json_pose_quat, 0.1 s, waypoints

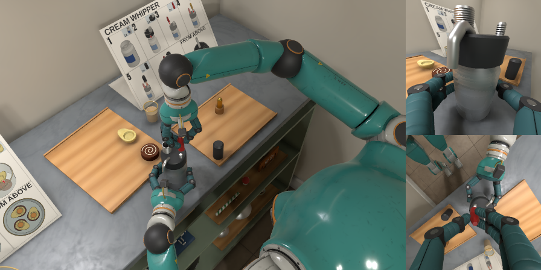R 450 111 210, 0 0 -100, 51 86 0, 5, tips 0 -12 145, 12 10 147, -12 10 147. L 476 128 55, 65 -73 -19, -75 -67 0, 65, tips 0 44 145, 12 -38 147, -12 -38 146. Base. Camera -25 463 963, 47 -42 -78, -67 -74 -1
{"right": {"position": [0.450, 0.111, 0.210], "rotation": [0.002, 0.265, 0.964, 0.001], "gripper": 0.005, "thumb": [0.000, -0.012, 0.145], "index": [0.012, 0.010, 0.147], "middle": [-0.012, 0.010, 0.147]}, "left": {"position": [0.476, 0.128, 0.055], "rotation": [0.261, 0.703, -0.315, 0.582], "gripper": 0.065, "thumb": [0.000, 0.044, 0.145], "index": [0.012, -0.038, 0.147], "middle": [-0.012, -0.038, 0.146]}, "base": [0.000, 0.000, 0.000]}

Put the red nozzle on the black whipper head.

{"right": {"position": [0.452, 0.112, 0.189], "rotation": [0.002, 0.276, 0.961, 0.004], "gripper": 0.000, "thumb": [0.000, -0.007, 0.143], "index": [0.012, 0.006, 0.145], "middle": [-0.012, 0.006, 0.145]}, "left": {"position": [0.475, 0.127, 0.055], "rotation": [0.261, 0.704, -0.315, 0.581], "gripper": 0.050, "thumb": [0.000, 0.016, 0.140], "index": [0.012, -0.016, 0.142], "middle": [-0.012, -0.015, 0.142]}}
